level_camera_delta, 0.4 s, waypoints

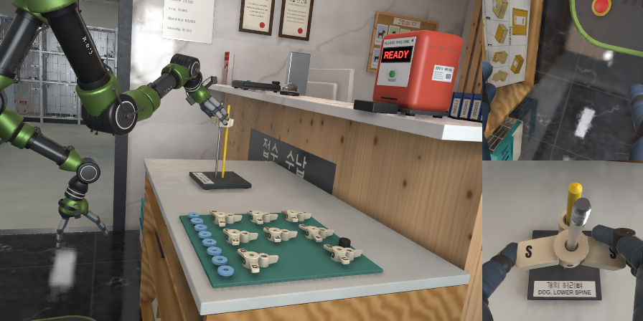R -66 143 1361, 65 71 28, 46 -8 -89, 80, tips 0 -48 145, 12 36 147, -12 61 146. L -482 570 1211, 22 97 10, -87 24 -42, 126, tips 0 75 145, 12 -74 147, -12 -74 147. Base. Camera 1118, 2 21 98, 100 -9 0

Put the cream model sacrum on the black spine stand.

R499630499500500500485t500531495i500491499m500456497 L500500500500500500500 B500500500
